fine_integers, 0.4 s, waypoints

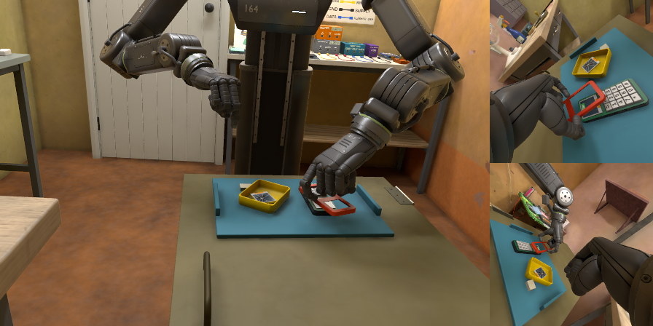R 474 -42 130, 40 31 -86, 51 70 49, 0, tips 18 37 68, 15 40 104, 5 37 63, -9 34 56, -19 33 50. L 554 136 38, 1 1 -100, -52 86 0, 25, tips 14 -14 91, 14 -65 92, 5 -38 53, -8 -36 47, -18 -35 43. Base. Camera 1145 59 331, -92 -10 -38, -13 99 6
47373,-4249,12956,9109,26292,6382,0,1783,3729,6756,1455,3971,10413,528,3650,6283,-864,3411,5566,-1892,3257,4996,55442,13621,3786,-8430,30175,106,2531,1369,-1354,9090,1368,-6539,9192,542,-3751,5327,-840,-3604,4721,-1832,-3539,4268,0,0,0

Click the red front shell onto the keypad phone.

47389,-4252,12947,9114,26290,6382,0,1826,3743,6769,1416,3974,10409,512,3606,6331,-862,3412,5557,-1889,3258,4988,50646,12644,2807,-4262,31140,70,1068,1357,-2059,8924,1461,-5776,8955,541,-3764,5362,-852,-3575,4776,-1786,-3463,4307,-5,7,-1
